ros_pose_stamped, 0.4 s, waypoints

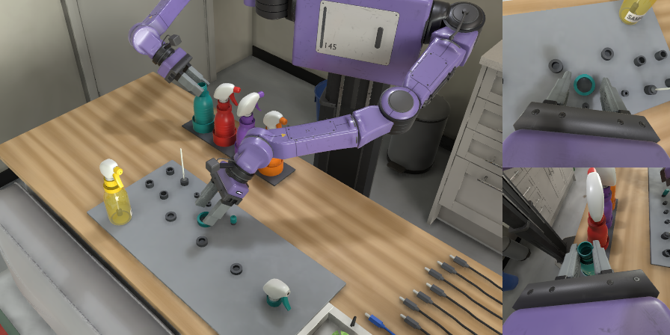R 252 -394 146, 3 83 -56, 100 -4 -1, 26. L 598 -223 42, 43 -47 -77, -74 -68 0, 55. Base. Camera 1347 182 945, -69 -27 -67, -36 93 0
right_pose: {position: {x: 0.2517, y: -0.3936, z: 0.1464}, orientation: {x: -0.639, y: -0.611, z: -0.335, w: 0.326}}
right_gripper: {position: 0.0262}
left_pose: {position: {x: 0.5977, y: -0.2227, z: 0.0425}, orientation: {x: 0.861, y: -0.376, z: 0.312, w: 0.139}}
left_gripper: {position: 0.0546}
base: {forward: 0.0000, left: 0.0000, turn_left: 0.000}

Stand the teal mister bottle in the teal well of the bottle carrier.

right_pose: {position: {x: 0.2522, y: -0.3938, z: 0.1309}, orientation: {x: -0.640, y: -0.613, z: -0.334, w: 0.322}}
right_gripper: {position: 0.0522}
left_pose: {position: {x: 0.5976, y: -0.2224, z: 0.0266}, orientation: {x: 0.861, y: -0.377, z: 0.313, w: 0.138}}
left_gripper: {position: 0.0377}
